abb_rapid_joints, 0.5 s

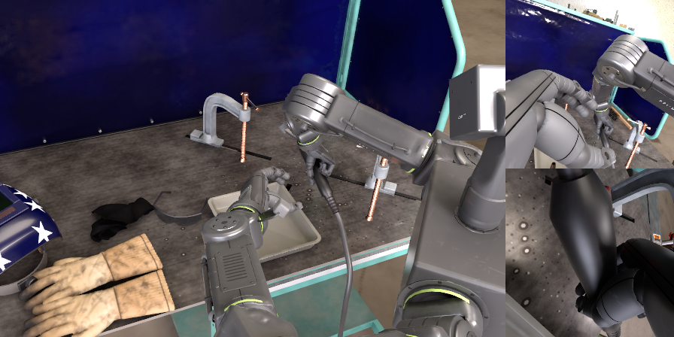R joints 109 -6 133 97 -143 -52 71, 392 -428 1010, -3 37 -93, -66 -71 -26, 0, tips 12 33 102, 19 44 104, 6 47 104, -8 37 47, -18 35 43. L joints 144 51 -137 129 -145 -28 -47, 350 11 1331, -51 -73 -46, -71 66 -26, 45, tips 13 -10 105, 20 -68 106, 5 -68 105, -8 -33 56, -18 -33 50. Torso joints 843. Camera 180 677 1913, 26 -74 -62, -93 -37 5
T_ROB_R: MoveAbsJ [109.4,-5.6,132.6,96.9,-142.7,-52.5,70.9], vmax, fine, tool0;
T_ROB_R: g_MoveTo 0.0;
T_ROB_R: Set_thumb [12.3,33.0,102.4];
T_ROB_R: Set_index [19.3,43.8,103.6];
T_ROB_R: Set_middle [5.7,46.6,104.0];
T_ROB_R: Set_ring [-8.3,36.8,46.5];
T_ROB_R: Set_little [-18.3,34.8,42.9];
T_ROB_L: MoveAbsJ [144.2,50.5,-137.0,128.7,-145.5,-28.4,-47.2], vmax, fine, tool0;
T_ROB_L: g_MoveTo 45.4;
T_ROB_L: Set_thumb [12.9,-10.3,104.7];
T_ROB_L: Set_index [19.9,-68.3,105.8];
T_ROB_L: Set_middle [5.4,-68.3,105.5];
T_ROB_L: Set_ring [-8.3,-33.4,55.8];
T_ROB_L: Set_little [-17.6,-32.7,49.8];
Set_torso [842.7];

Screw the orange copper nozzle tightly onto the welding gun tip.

T_ROB_R: MoveAbsJ [90.8,11.3,124.3,71.9,-140.7,-68.9,80.4], vmax, fine, tool0;
T_ROB_R: Set_thumb [12.7,50.8,95.5];
T_ROB_R: Set_index [18.0,37.9,101.4];
T_ROB_R: Set_middle [3.8,29.4,91.2];
T_ROB_R: Set_ring [-8.6,36.2,46.6];
T_ROB_R: Set_little [-17.7,34.0,43.5];
T_ROB_L: MoveAbsJ [144.5,50.6,-137.1,128.9,-145.5,-28.5,-47.0], vmax, fine, tool0;
T_ROB_L: g_MoveTo 45.9;
T_ROB_L: Set_thumb [12.6,-10.1,104.9];
T_ROB_L: Set_index [19.8,-68.4,105.8];
T_ROB_L: Set_ring [-8.4,-33.3,55.8];
T_ROB_L: Set_little [-17.0,-32.7,49.1];
